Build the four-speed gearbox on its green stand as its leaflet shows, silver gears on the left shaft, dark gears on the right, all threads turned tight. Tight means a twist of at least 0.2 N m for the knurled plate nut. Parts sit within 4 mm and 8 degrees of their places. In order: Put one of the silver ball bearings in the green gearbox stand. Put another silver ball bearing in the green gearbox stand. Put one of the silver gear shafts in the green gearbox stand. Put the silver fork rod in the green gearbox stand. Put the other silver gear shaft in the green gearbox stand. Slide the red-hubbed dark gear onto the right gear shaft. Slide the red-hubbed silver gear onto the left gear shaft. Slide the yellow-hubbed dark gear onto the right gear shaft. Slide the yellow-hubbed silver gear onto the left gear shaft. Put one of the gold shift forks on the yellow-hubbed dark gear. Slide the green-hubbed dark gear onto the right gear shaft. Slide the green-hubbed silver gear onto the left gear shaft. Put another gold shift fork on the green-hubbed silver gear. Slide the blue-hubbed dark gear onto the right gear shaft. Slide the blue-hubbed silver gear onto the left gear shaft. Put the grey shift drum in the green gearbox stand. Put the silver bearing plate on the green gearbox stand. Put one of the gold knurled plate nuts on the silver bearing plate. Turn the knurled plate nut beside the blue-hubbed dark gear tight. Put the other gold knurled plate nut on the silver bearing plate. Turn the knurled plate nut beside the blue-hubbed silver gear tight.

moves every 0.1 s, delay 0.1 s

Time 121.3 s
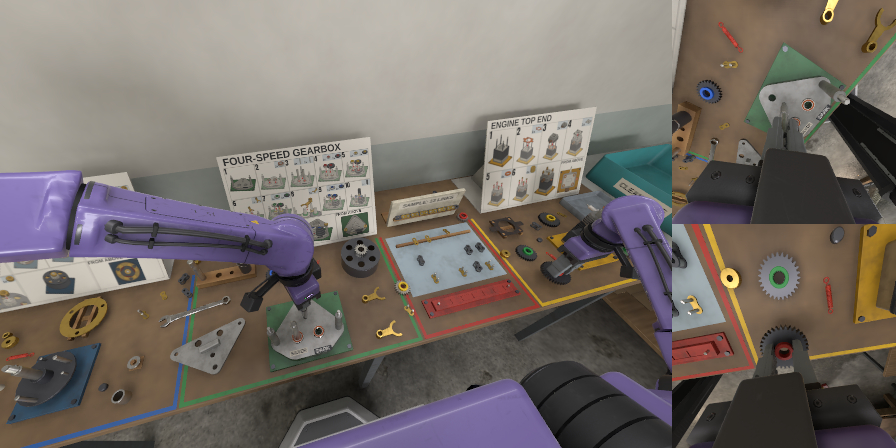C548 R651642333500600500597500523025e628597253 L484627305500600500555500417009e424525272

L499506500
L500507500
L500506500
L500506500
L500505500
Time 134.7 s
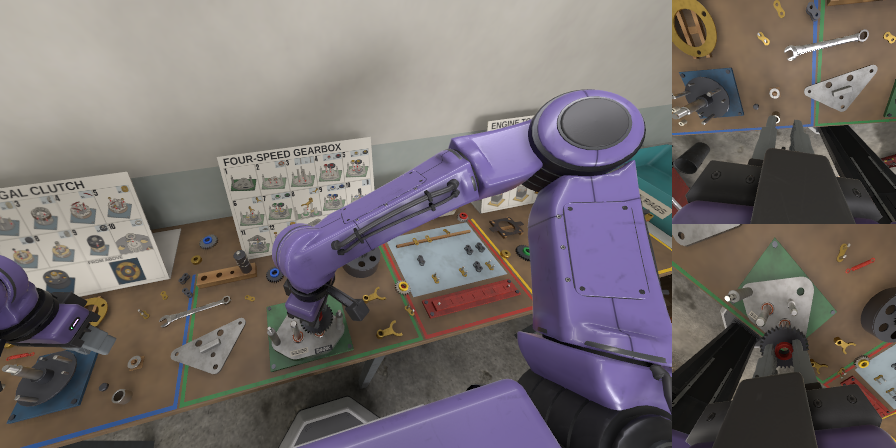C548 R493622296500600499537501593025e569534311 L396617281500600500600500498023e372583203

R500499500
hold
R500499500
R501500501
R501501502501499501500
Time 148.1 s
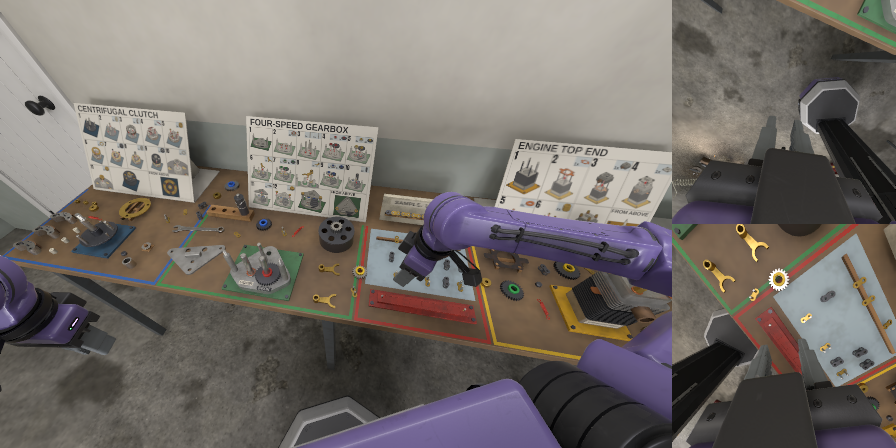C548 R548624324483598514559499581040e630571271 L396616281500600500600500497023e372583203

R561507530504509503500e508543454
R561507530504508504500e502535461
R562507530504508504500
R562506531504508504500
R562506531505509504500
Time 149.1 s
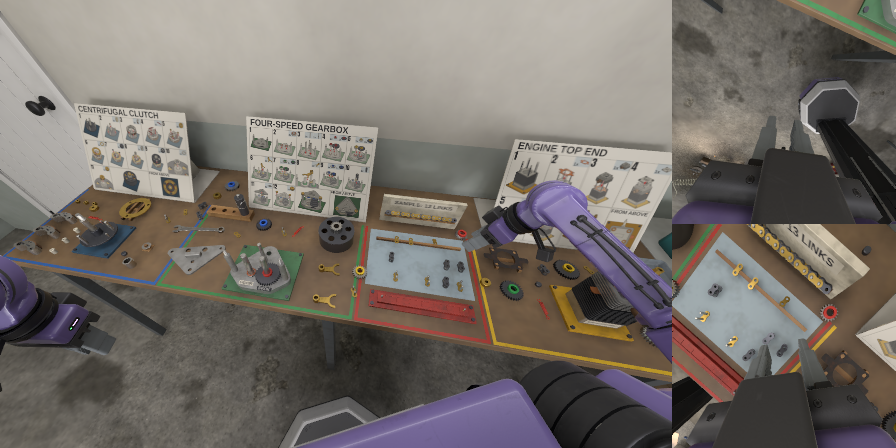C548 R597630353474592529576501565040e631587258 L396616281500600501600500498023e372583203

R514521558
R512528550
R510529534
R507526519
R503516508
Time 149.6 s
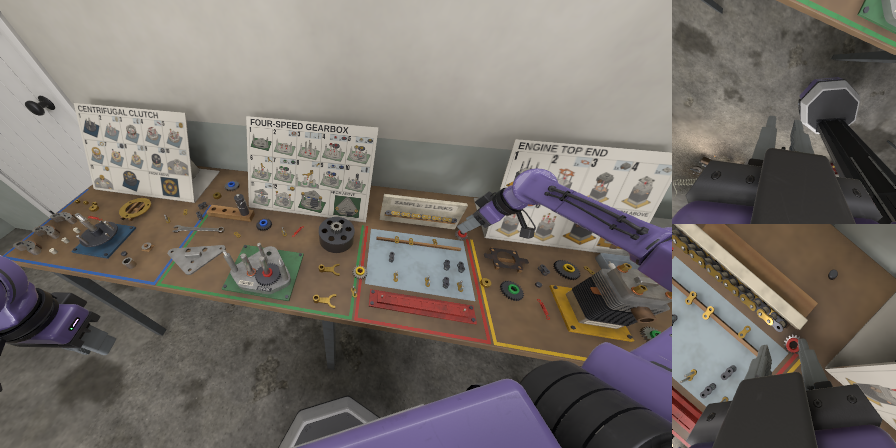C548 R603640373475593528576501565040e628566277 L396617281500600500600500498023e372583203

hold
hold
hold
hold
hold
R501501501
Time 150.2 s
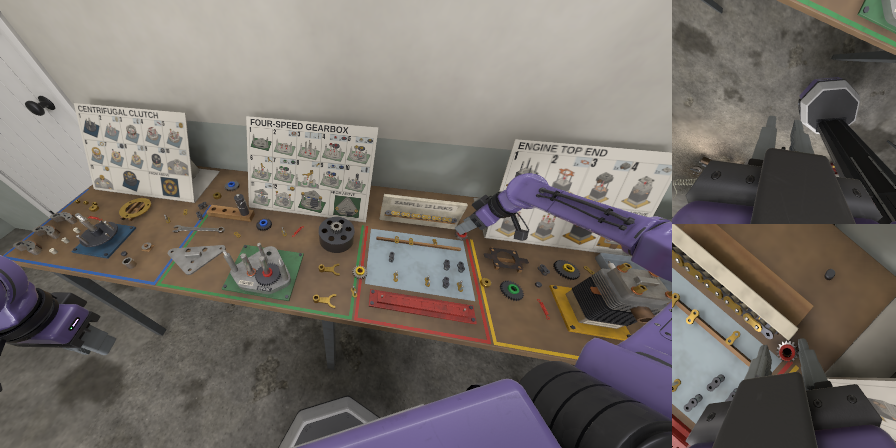C548 R603644375475592530577500564040e626564280 L396617281500600500600500498023e372583203

R502502501
R502504501501500500500
R501505500
R500506500
R500506500
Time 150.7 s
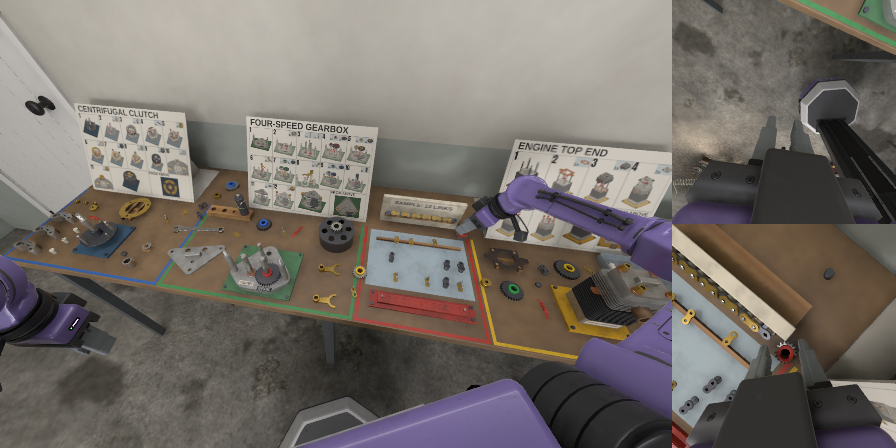C548 R604645375475592530577500564040e626564280 L396617281500600500600500498023e372583203

R500505500
R500505500
R500505500
R500506500
R500506500
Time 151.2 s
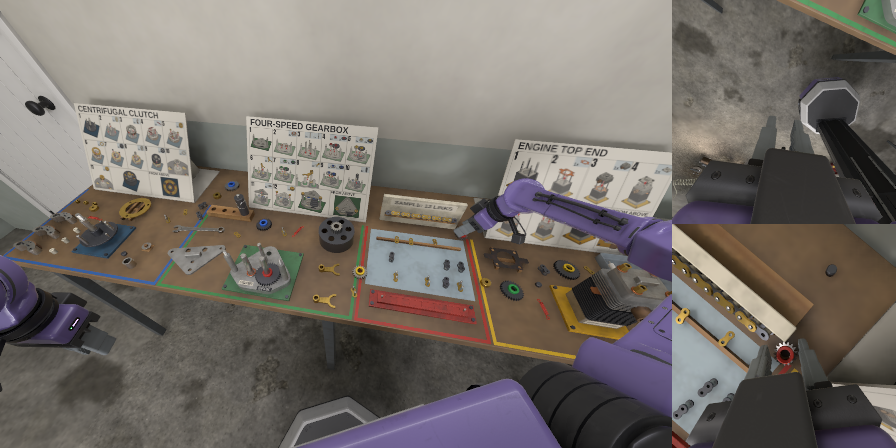C548 R604648375475592530577500564040e626564282 L396617281500600500600500498023e372583203

R500505500
R500504500
hold
hold
hold
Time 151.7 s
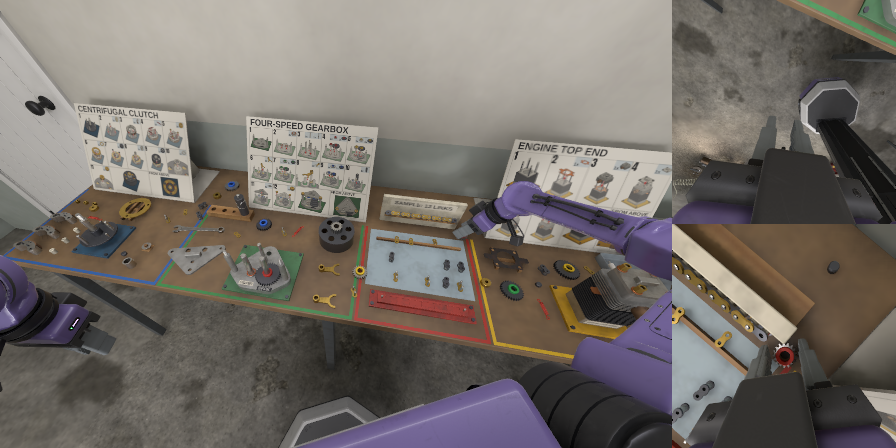C548 R604650375475592530577500564040e625564282 L396617281500600500600500498023e372583203

R500500499500500500460
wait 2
R500500500
R500498500
R500489500
R500477500
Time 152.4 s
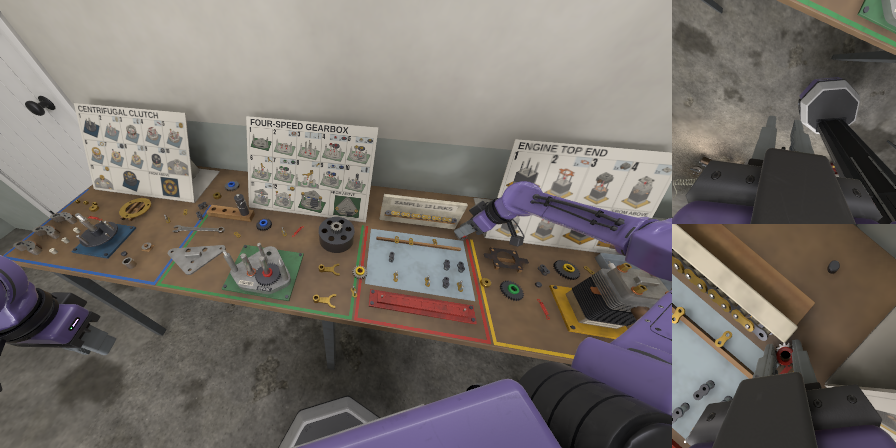C548 R604650375475592530577500564025e625564282 L396617281500600500600500498023e372583203

R500461500
R499450500
R495442499500501500500
R487442497499502500500
R470454493499505500500
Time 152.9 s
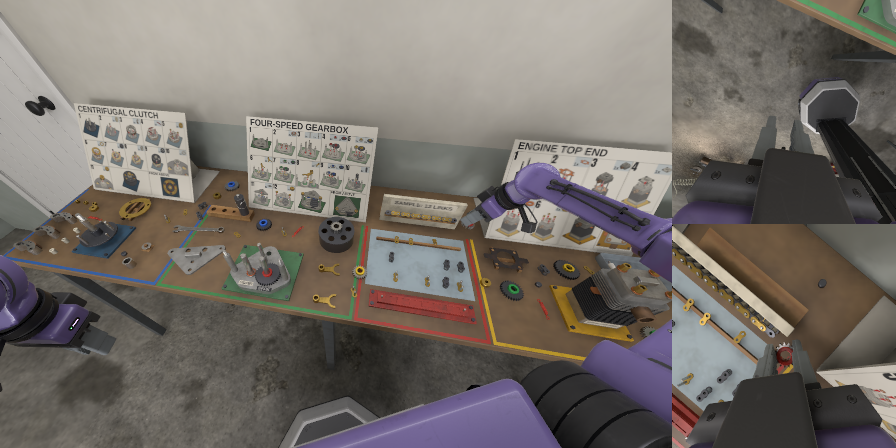C548 R603633375475592531577499564025e628565277 L396617281500600500600500498023e372583203

R454470490499507500500
R442485487500509500500
R438492486500510500500e497491506
R436496485500510501500e493484512
R436498484500510501500
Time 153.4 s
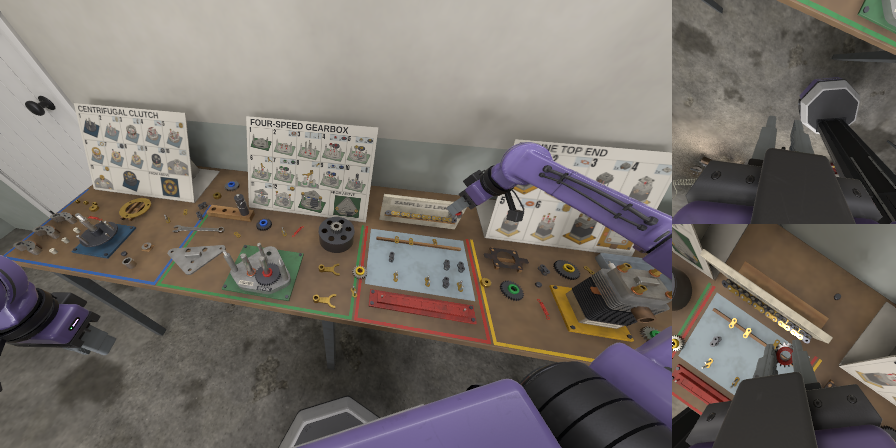C548 R584620371479592533583499555025e629564276 L396617281500600500600500498023e372583203

R436497485500510501500
R436497485500510501500
R436497485500510501500
R436497485500510500500
R436497485500510500500e459460530
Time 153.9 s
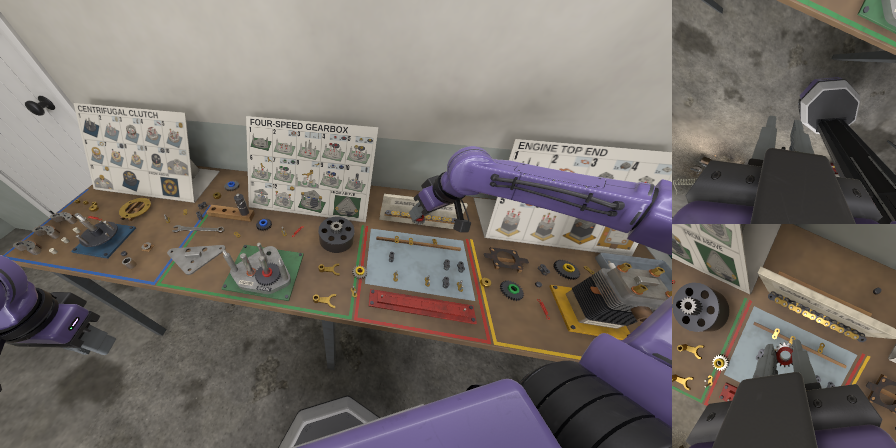C548 R554619364485592536592500540025e618545287 L396616281500600500600500498023e372583203

R436497485500510501500e453463530
R435497484500510501500e448467528
R435497485500510501500e444468525
R435497485500510501500e438473522
R436497485500510501500e436477519
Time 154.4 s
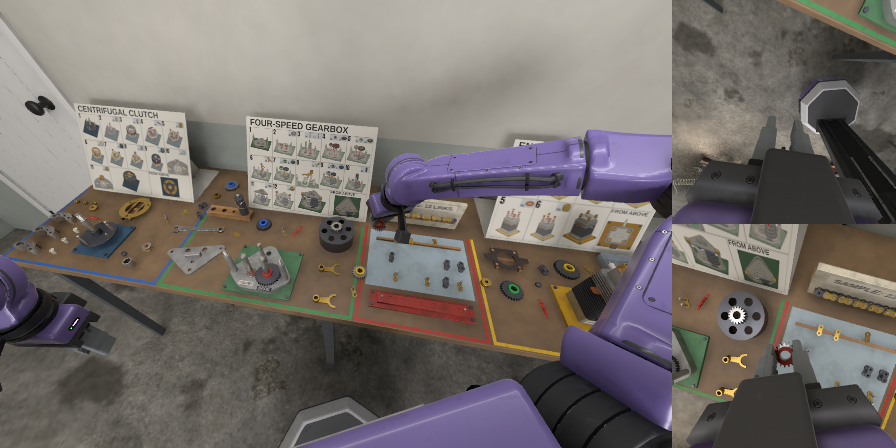C548 R529618358490592538596499526025e599533298 L396616281500600500600500498023e372583203

R436497485500510500500e434481515
R436497485500510500500e433485511
R436497485500510501500e433490507
R436496485500510501500e434494503
R436496485500510501500e435498499
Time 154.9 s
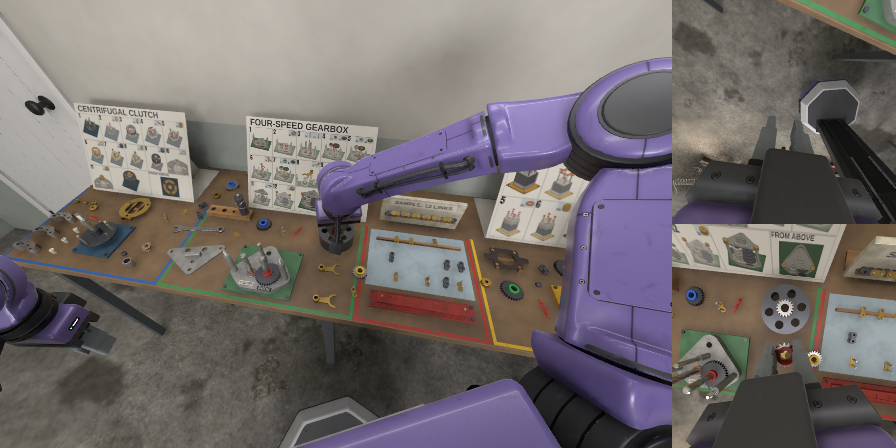C548 R501617351497592539599499511025e570524304 L396616281500600500600500498023e372583203

R436497485501510501500e436503496
R436497485501510501500e437507494
R436497484500510500500e439512492
R436497484500510500500e440515489
R437498484500510500500e441520486
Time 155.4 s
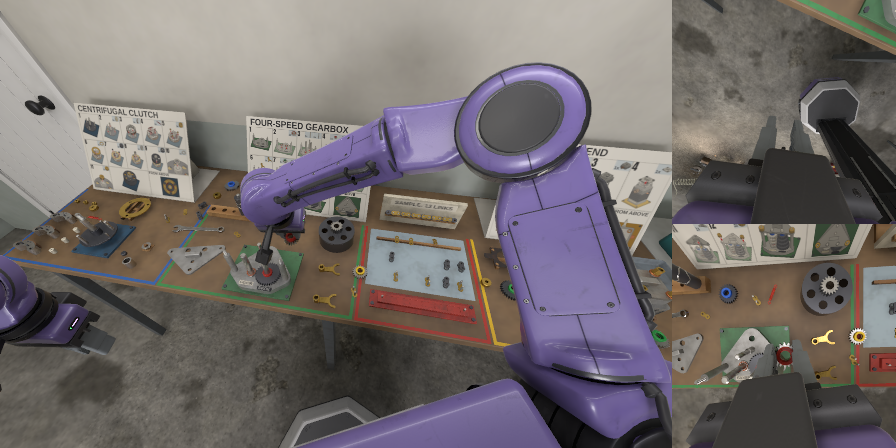C548 R470615344504592539600499493025e537527302 L396616281500600500600500498023e372583203

R439499485501510501500e445525485
R445501487501509501500e453533490
R461509491e469534499
R478515495500503501500e484529505
R493513499e496517507
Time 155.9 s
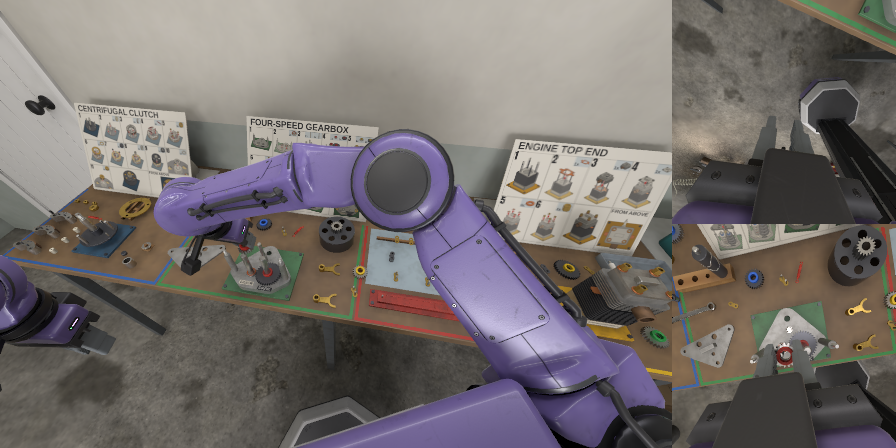C548 R447616339509592538598499480025e520538298 L396616281500600500600500498023e372583203

R499507501
hold
hold
hold
hold
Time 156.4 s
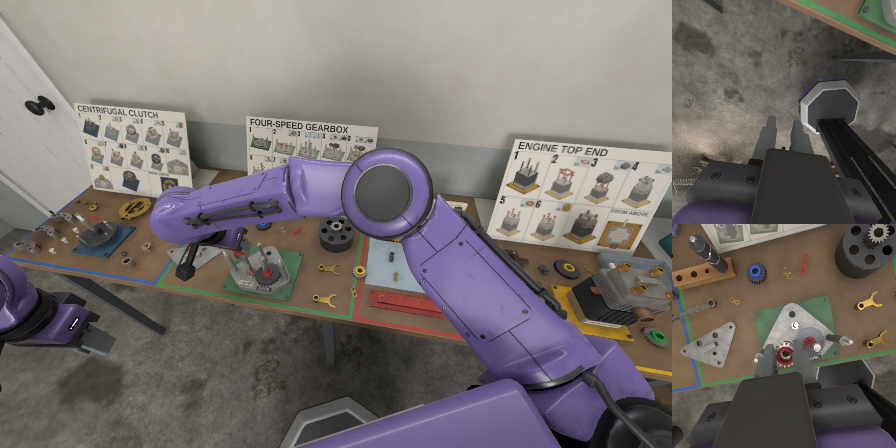C548 R445620338508592538598500479025e518542300 L396616281500600500600500498023e372583203

R501501499
R500502498499499500500
R500504498
R500505499e500506504
R500506500e501509506
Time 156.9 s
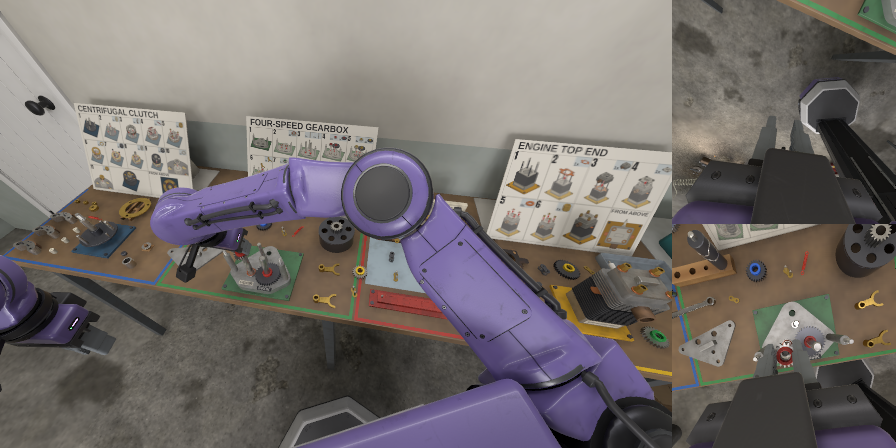C548 R445621338508592537598500480025e518543300 L396616281500600500600500498023e372583203

R500506500e501510506
R500505500e500507504
R500505500
hold
hold
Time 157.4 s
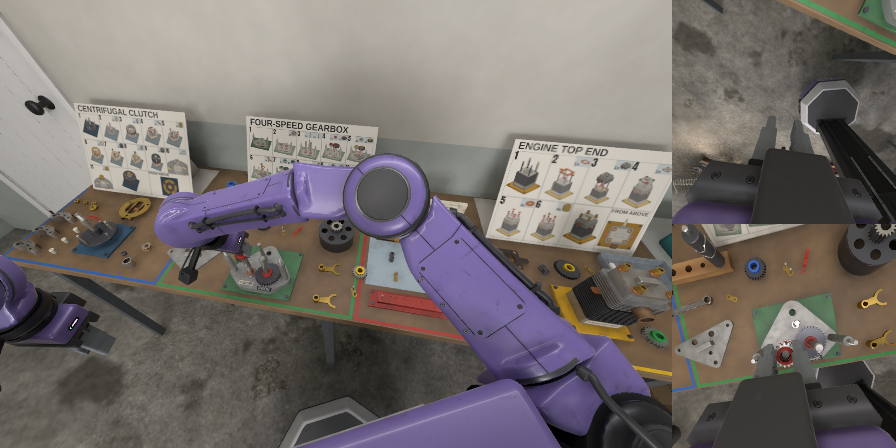C548 R445623338508593537598500480025e519546302 L396616281500600500600500497023e372583203

hold
R501510499
R501520499
R500529499e496519505
R500531500e498525508
R500530500500501500500e498524506
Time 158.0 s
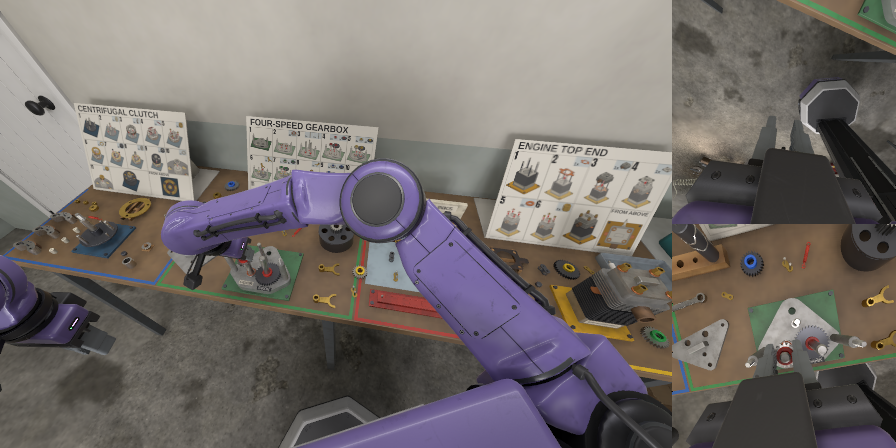C548 R445629338508592537598499480025e518549302 L396616281500600500600500498023e372583203

R501527500e496519503
R501520499e497514502
R501514499e500511503
R500510499e503511504
R500508500e501510503
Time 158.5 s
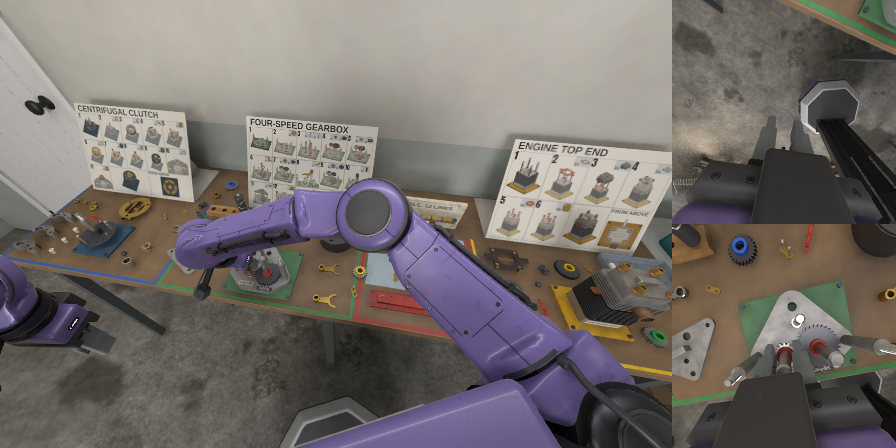C548 R445640338509592537598499479025e517557304 L396616281500600500600500498023e372583203

R500505500e501507502
hold
hold
hold
R501500499500500500510
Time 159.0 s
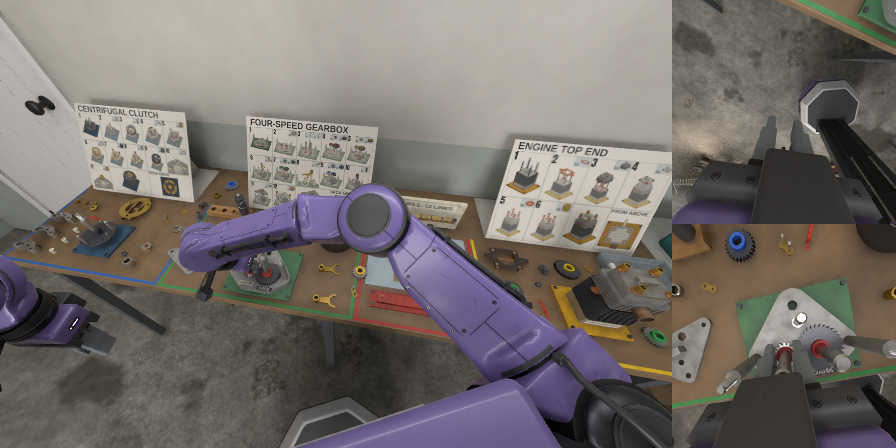C548 R445642338508592537598499479025e517560305 L396616281500600500600500498023e372583203

R501500499500500500509
hold
R500500500
R500498500
R500489500
R500476500
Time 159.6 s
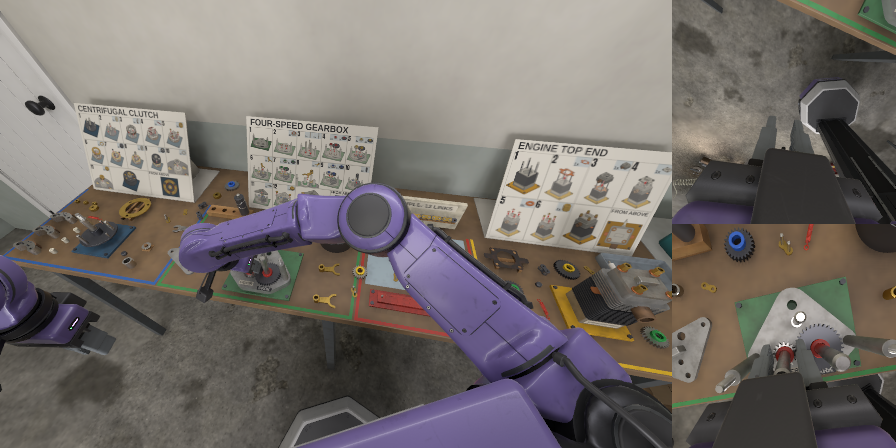C548 R445642338508592537598499479034e518560305 L396616281500600500600500498023e372583203

R500459501e507479500
R501448500500499500506e511473500
R509446501500496500500e519471505
R520453501500492499500
R535470503501486499500
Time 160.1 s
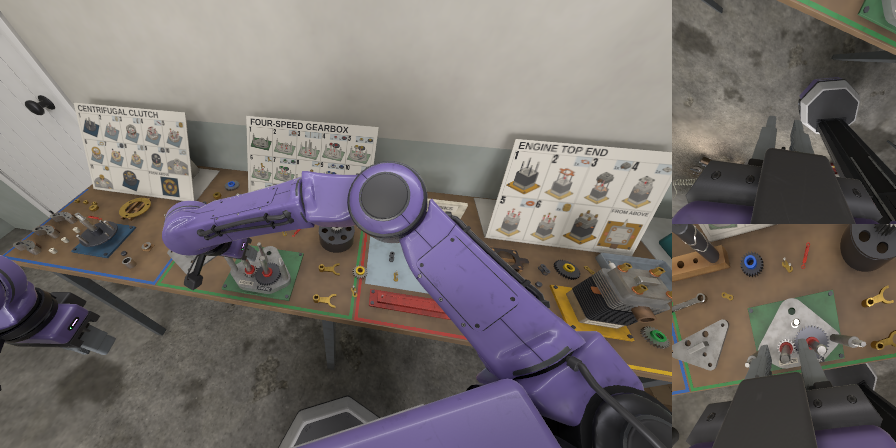C548 R447623338507592538598500482040e524547307 L396616281500600500600500498023e372583203

R547485503502481498500e556476518
R555496503502478498500e565484520
R557499503502477498500e569491517
R557500502502477498500e570496513
R556501502502477498500e571500508
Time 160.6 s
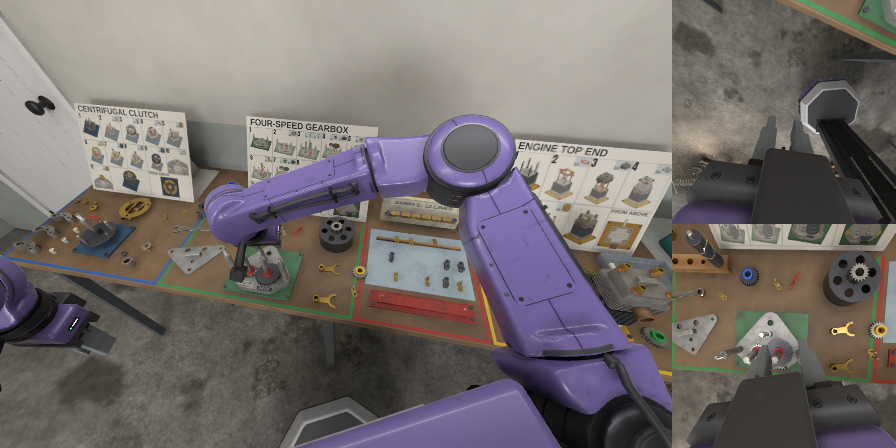C548 R467617339497591541599498512040e552540314 L396616281500600500600500497023e372583203

R556501502502477498500e572505504
R557503502502477497500e572509499
R558503502502477497500e573514493
R557504501502477497500e571518487
R557504501502477497500e572521480
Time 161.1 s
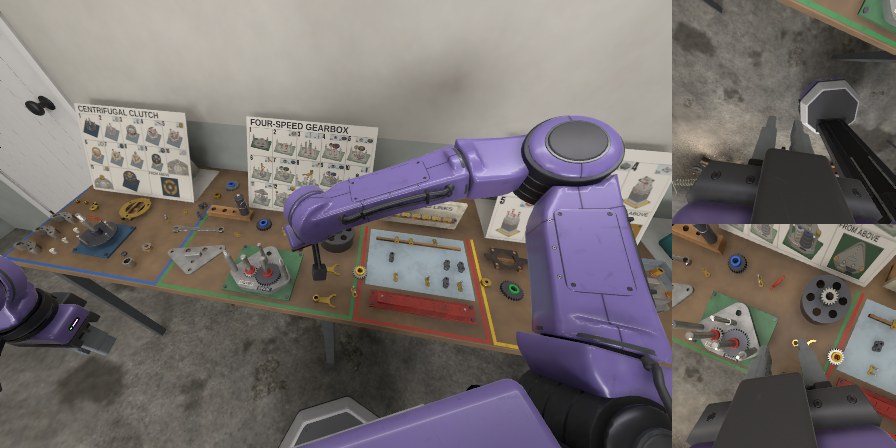C548 R489617340486590542591495542040e577543314 L396617281500600501600500498023e372583203

R557504501502477496500e571522473
R557503501502477496500e569525466
R557503501502477496500e564528460
R557504501501477496500e559529455
R557504501501477495500e552530452
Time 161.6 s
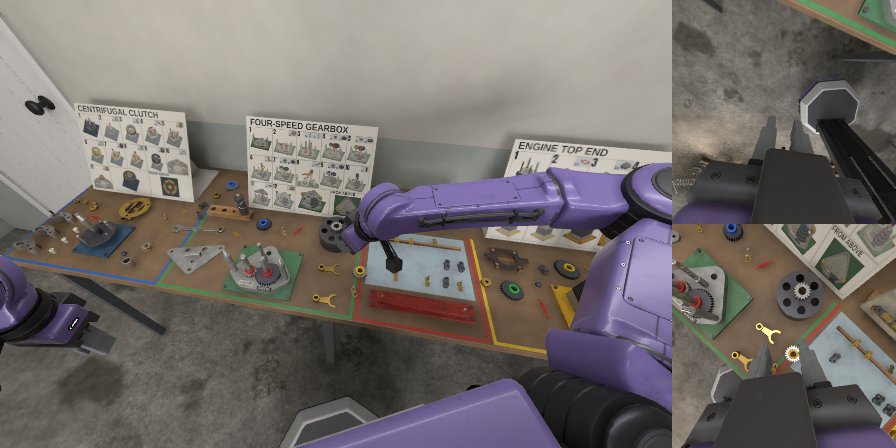C548 R514618340475589538570489570040e608553301 L396616281500600500600500497023e372583203

R557504501501477495500
R557503501502477495500
R558503501501477495500
R555503500501478495500
R539503500501485496500
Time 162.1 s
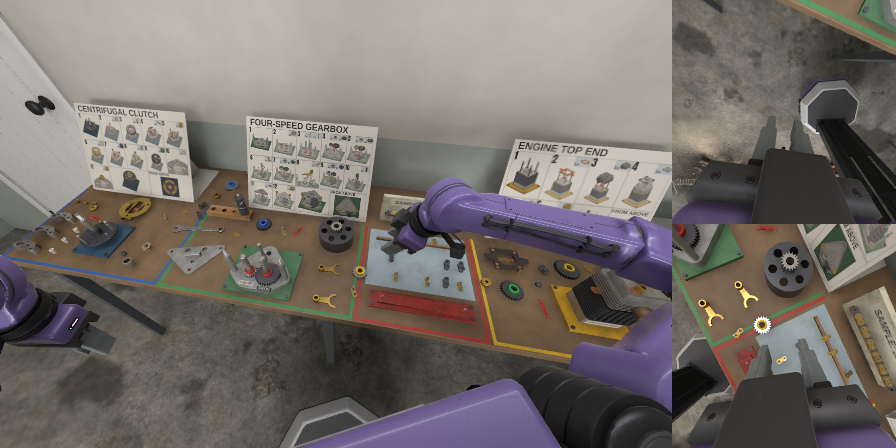C548 R541619341469590530538483591040e629568275 L396616281500600500600500498023e372583203

hold
R505502500
hold
hold
R520501500500492498500
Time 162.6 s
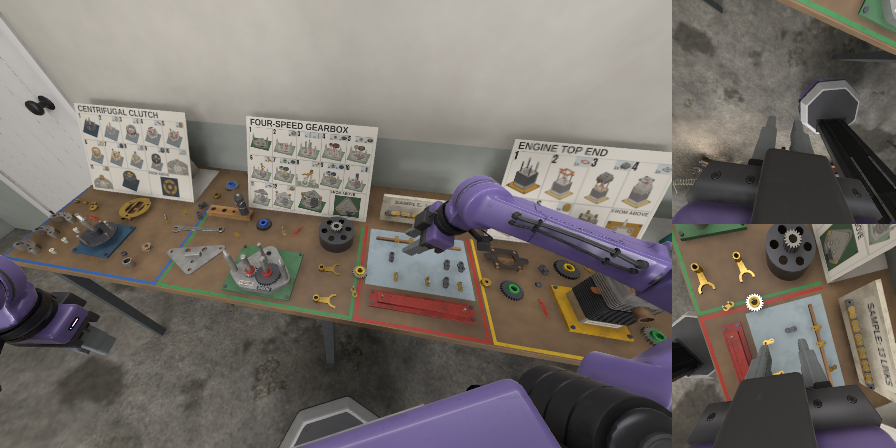C548 R549620341468591528528481594040e630571271 L396616281500600500600500498023e372583203

R540502501501484496500
R556502501501479495500
R558502500501477495500
R558502500501477495500
R558503501502477495500
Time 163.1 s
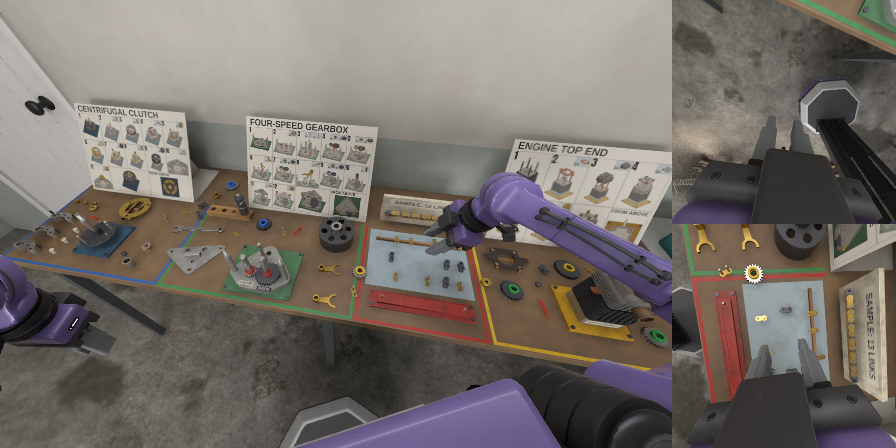C548 R564620341467592522506479598040e632576262 L396616281500600500600500497023e372583203

R558503501502477495500
R559503501501477495500
R559502500501477494500
R559502501501478493500
R559503501501478493500
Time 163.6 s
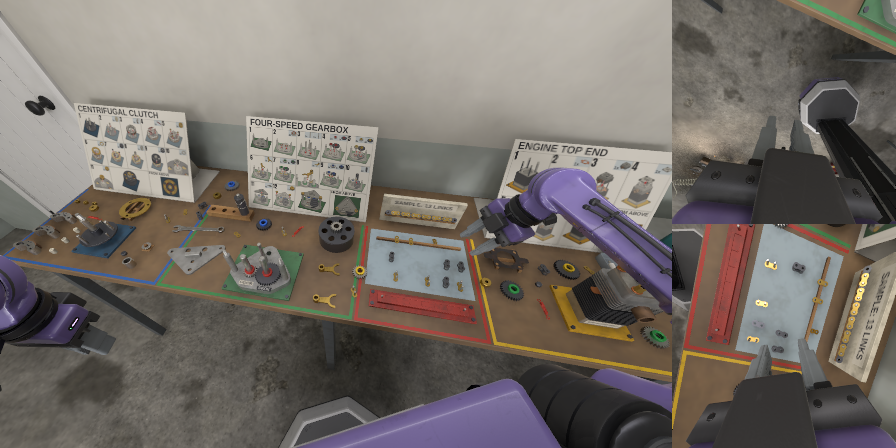C548 R592621341468594512468477592040e633581254 L396616281500600500600500498023e372583203

R559503501501478492500
R560503501501477492500
R560502501501478492500
R560502501501478492500
R560502501502478492500
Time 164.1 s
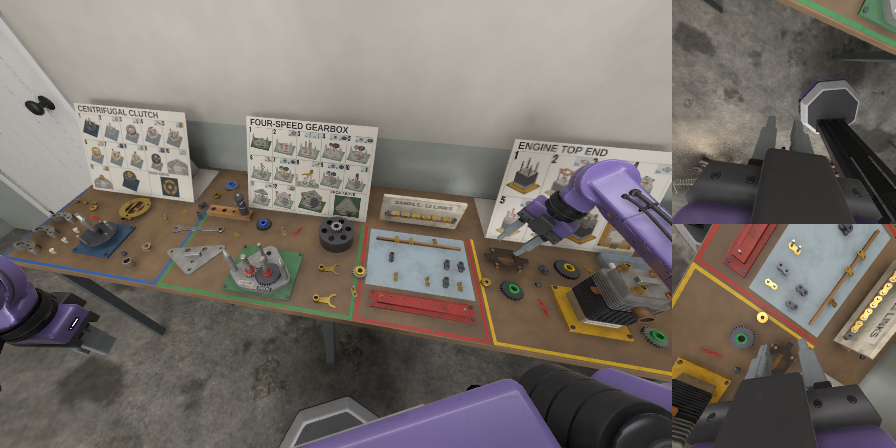C548 R618623341476597504437481575040e633580256 L396616281500600500600500498023e372583203

R561502502502478491500
R561503502502478491500
R560504502501478491500
R560505502501477491500
R560511502501478491500
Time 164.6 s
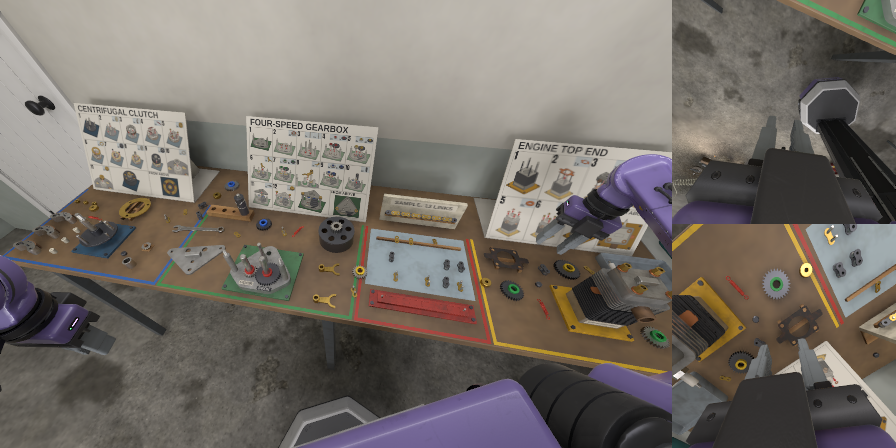C548 R642624342485599501416487552040e633578260 L396616281500600500600500497023e372583203

R559519502501479491500
R555529502502480491500
R549535502502482492500
R535534501501487494500
R520528501
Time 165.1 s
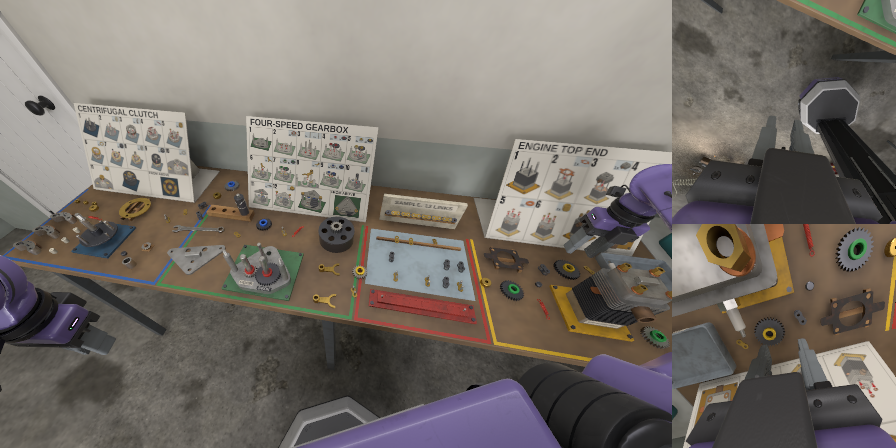C548 R668635342497600499402497521040e631573269 L396616281500600501600500498023e372583203

R508517501501498497500
hold
hold
hold
hold
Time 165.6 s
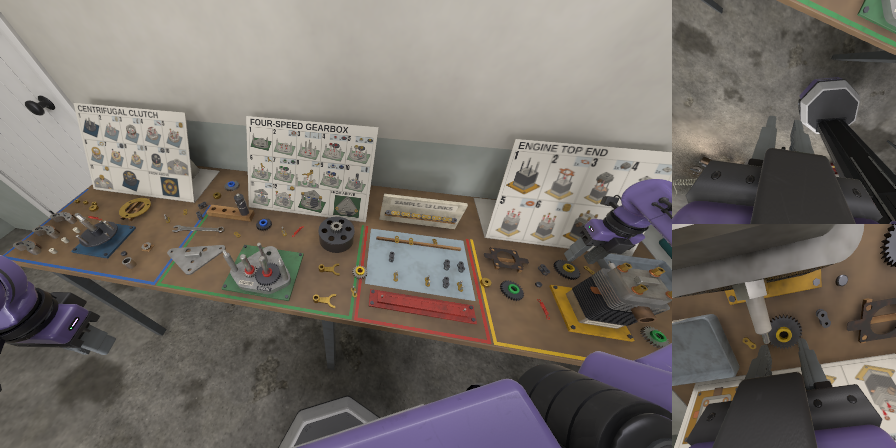C548 R671641342500600500402500517040e631573270 L396616281500600500600500498023e372583203

R500505501
R500510501500500501500
R500513500
R500511501
R500507500
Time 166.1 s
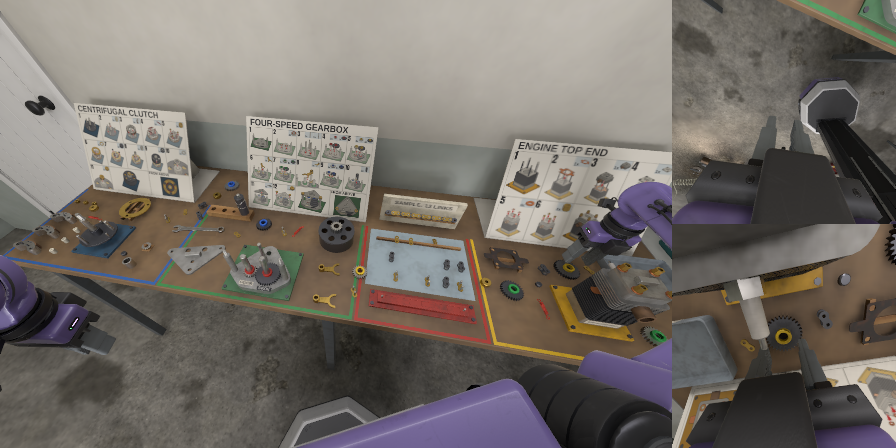C548 R671644343500600500402500517040e630572272 L396616281500600500600500498023e372583203

hold
R500501500
hold
hold
hold
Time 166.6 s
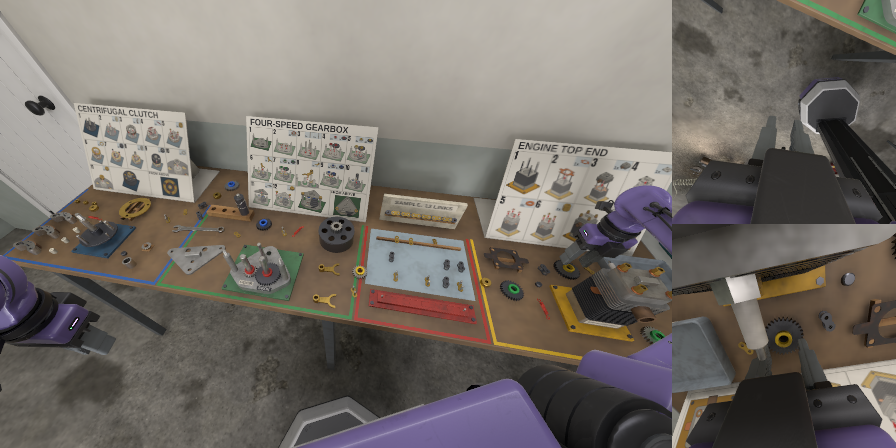C548 R671645343500600500402500517040e630572272 L396616281500600500600500498023e372583203

R500502500
R500504500500501500500
R500506500
R500506500
R500506500
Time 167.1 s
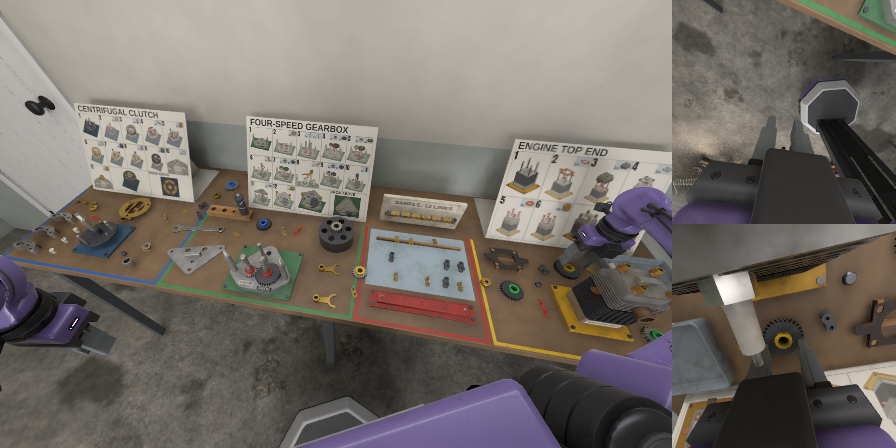C548 R671647343500600500402500518040e630572273 L396616281500600500600500498023e372583203

R500506500
R500506500
R500506500
R500506500
R500506500
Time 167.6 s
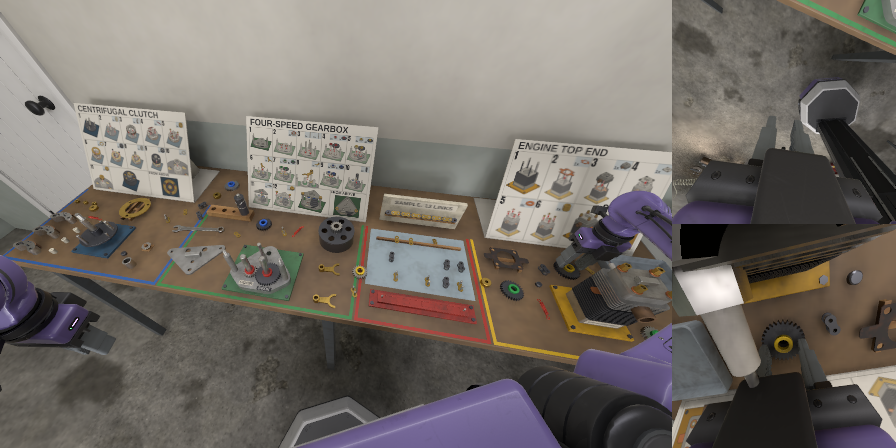C548 R671650343500600500402500518040e629572274 L396616281500600500600500498023e372583203

R500504500
hold
hold
hold
R500500500501500499460
hold
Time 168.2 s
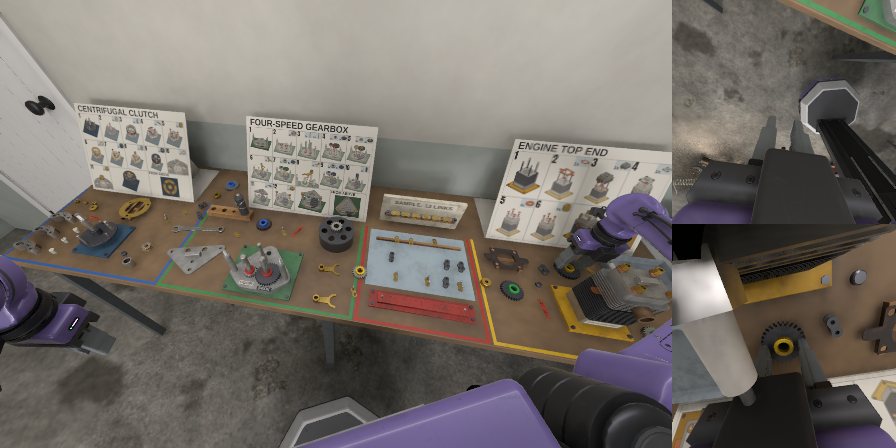C548 R671651343500600500402500518031e629572274 L396616281500600500600500498023e372583203

hold
hold
R500494500
R500484500
R494470500500501501500
